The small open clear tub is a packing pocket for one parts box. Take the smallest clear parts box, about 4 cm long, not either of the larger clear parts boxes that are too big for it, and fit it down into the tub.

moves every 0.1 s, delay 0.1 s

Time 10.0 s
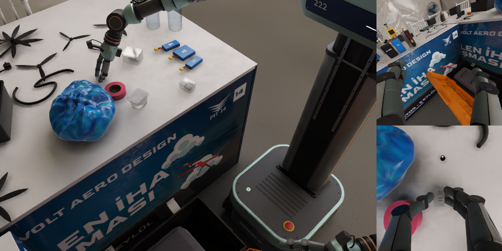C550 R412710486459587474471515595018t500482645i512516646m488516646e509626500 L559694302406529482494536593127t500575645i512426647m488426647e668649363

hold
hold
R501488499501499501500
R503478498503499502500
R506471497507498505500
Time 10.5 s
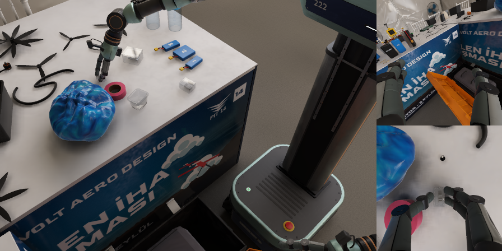C550 R412709487459587474471515595018t500482645i512516646m488516646e510625502 L559694302406529482494536593127t500575645i512426647m488426647e668649363

R510472494511497508500
R513473490514496509500
R515476486515496510500
R517480485515495510500
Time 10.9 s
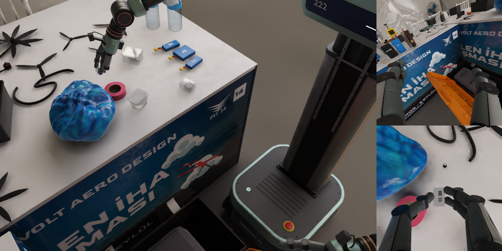C550 R415698485452586483467501595018t500482645i512516646m488516646e516621515 L559694302406529482494536593127t500575645i512426647m488426647e668649363

R519483484516494510500
R522485482516493510500
R524487481514492508500
R527488479510488503500
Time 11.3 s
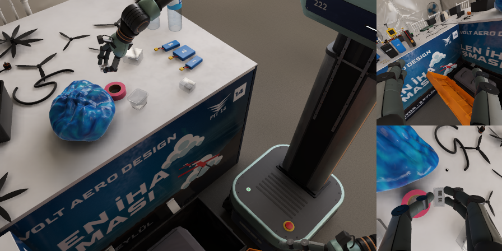C550 R423690478439579500461471588018t500482645i512516646m488516646e521619521 L559694302406529482494536593127t500575645i512426647m488426647e668649363

R528489478506485498500
R526492480501485493500
R523495483496485489500
R518497486493486487500
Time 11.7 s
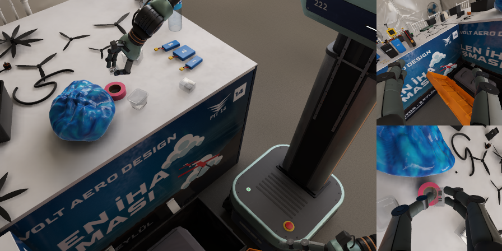C550 R434686469440580496445464575018t500482645i512516646m488516646e522614526 L559694302406529482494536593127t500575645i512426647m488426647e668649363

R518497486492487487500 L501499500
R517498487491488487500
R517499488491488487500
R517500487490488488500
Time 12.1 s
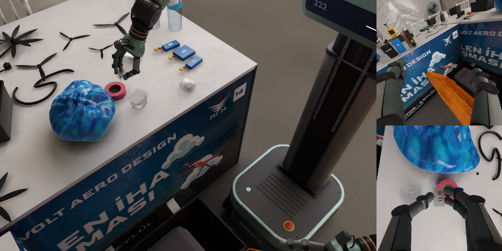C550 R441686464456587479429480567018t500482645i512516646m488516646e516601528 L559694302406529482494536593127t500575645i512426647m488426647e668649363

R518501487490488488500
R518504486491489489500
R518506486491490490500
R514510489493493493500
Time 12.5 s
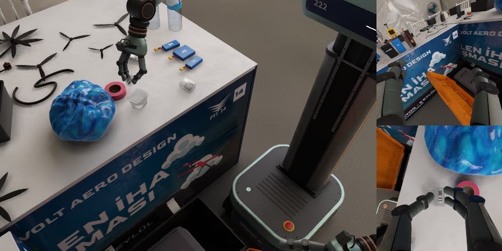C550 R449687457479589460416504554018t500482645i512516646m488516646e516601528 L559694302406529482494536593127t500575645i512426647m488426647e668649363

R509511493496495495500
R505508496
hold
hold
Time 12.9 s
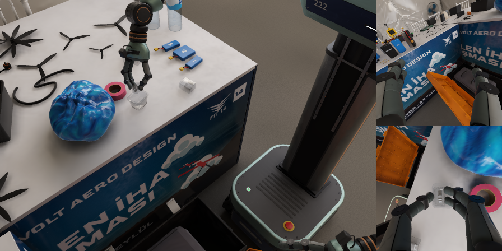C550 R453691453490587452413515546018t500482645i512516646m488516646e519612525 L559694302406529482494536593127t500575645i512426647m488426647e668649363

hold
R501499500
R501502500499500500500
R501504500
R501504500
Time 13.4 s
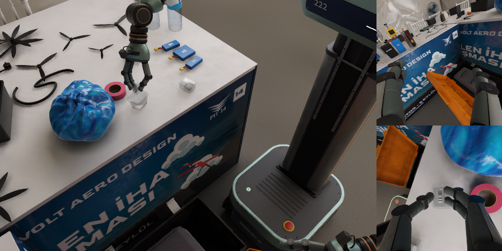C550 R453692453490587452413515546018t500482645i512516646m488516646e519612525 L559694302406529482494536593127t500575645i512426647m488426647e668649363

R500504500
R500504500
R501504500
R501504500
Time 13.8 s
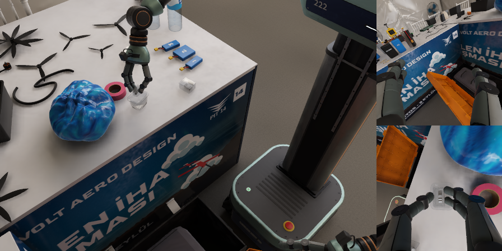C550 R453694453490587452413515546018t500482645i512516646m488516646e520615523 L559694302406529482494536593127t500575645i512426647m488426647e668649363

R501504500
R501504500
R501504500
R501505500
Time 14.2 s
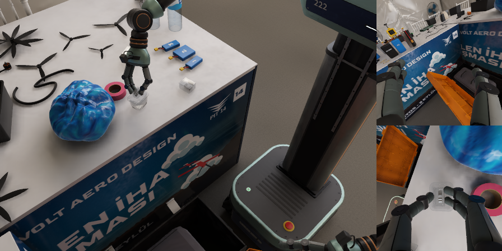C550 R453697453490587452413515546018t500482645i512516646m488516646e521618522 L559694302406529482494536593127t500575645i512426647m488426647e668649363

R501505500
R501504500
R501504501
R501504501
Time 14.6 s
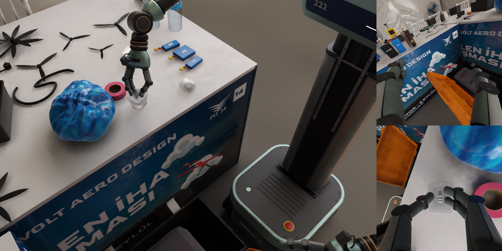C550 R453699453490587452413515546018t500482645i512516646m488516646e522620521 L559694302406529482494536593127t500575645i512426647m488426647e668649363

R501503500
R501499500
hold
hold
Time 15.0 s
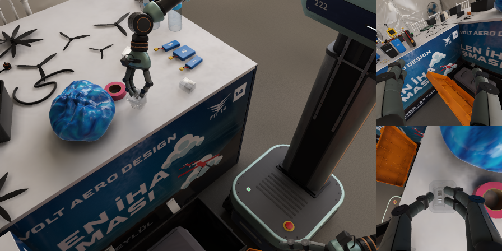C550 R453700453490587452413515546017t500482645i512516646m488516646e523621520 L559694302406529482494536593127t500575645i512426647m488426647e668649363

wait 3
Rt500506498i500495498m500496499
Rt500502499i500498499m500498499
Rt500499500i500501500m500501500
Rt500498500i500502500m500502500
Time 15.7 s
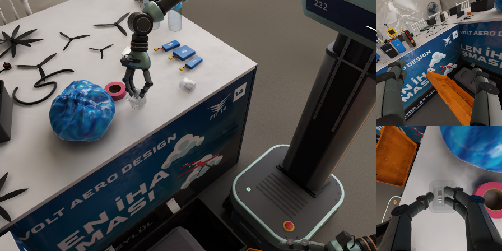C550 R453700453490587452413515546018t500481645i512517646m488516646e523621520 L559694302406529482494536593127t500575645i512426647m488426647e668649363

Rt500497500i500503500m500503500
Rm500503500
hold
Rt500500499m500503500
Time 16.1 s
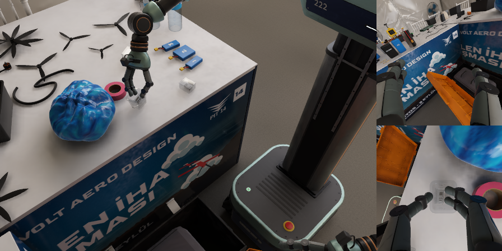C550 R453700453490587452413515546023t500478645i512519647m488518646e523621520 L559694302406529482494536593127t500575645i512426647m488426647e668649363

R501498500t500498500i500504500m500505500
R502492500t500489500i500513500m500515500
R502486500t500488501
R502481501503500502500m500510501
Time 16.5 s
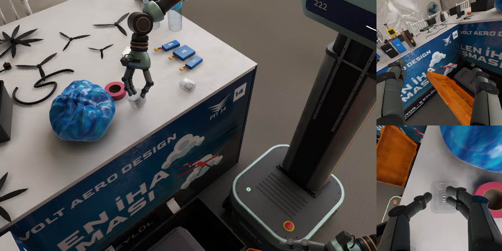C550 R453699453490587452413515546031t500476645i512523647m488523646e522620521 L559694302406529482494536593127t500575645i512426647m488426647e668649363

R503479501506501505500
R505479499509502507500
R506481499511503508500
R506482499512503509500
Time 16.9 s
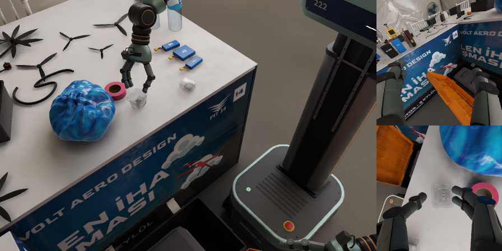C550 R454691453484590459413506548050t500466646i512532647m488533647e519610526 L559694302406529482494536593127t500575645i512426647m488426647e668649363

R507484499512503509500
R508484499512503509500
R507485500512503508500
R507485500511502508500
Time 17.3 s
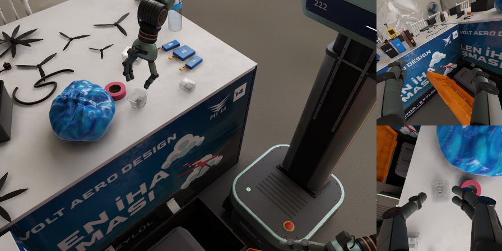C550 R456685453471592476415486551050t500466646i512533647m488534647e517604528 L559694302406529482494536593127t500575645i512426647m488426647e668649363

R508486500510502507500
R508486500508502506500
R507488500506502505500
R505493501504501503500
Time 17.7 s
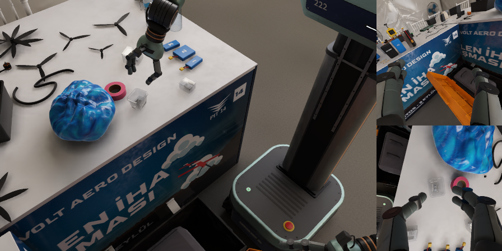C550 R458679454460591490419470551050t500466646i512533647m488534647e519607527 L559694302406529482494536593127t500575645i512426647m488426647e668649363

hold
hold
R501499500
hold
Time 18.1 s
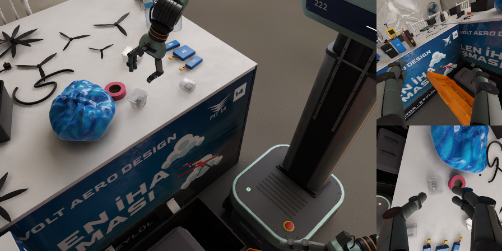C550 R459677454458591494420466550050t500466646i512533647m488534647e520609527 L559694302406529482494536593127t500575645i512426647m488426647e668649363

hold
hold
hold
hold
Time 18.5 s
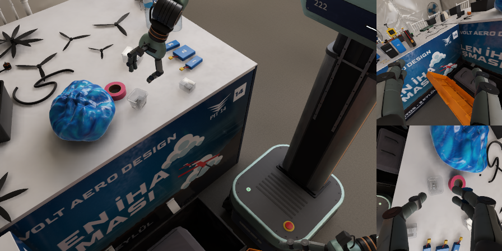C550 R459677454458591494420466550050t500466646i512533647m488534647e520609527 L559694302406529482494536593127t500575645i512426647m488426647e668649363

hold
hold
hold
hold
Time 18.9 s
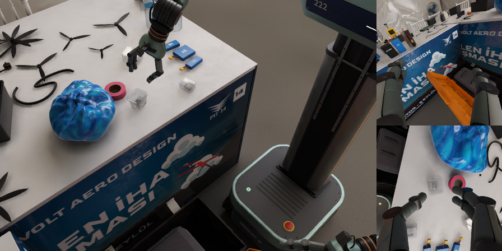C550 R459677454458591494420466550050t500466646i512533647m488534647e520609527 L559694302406529482494536593127t500575645i512426647m488426647e668649363

done
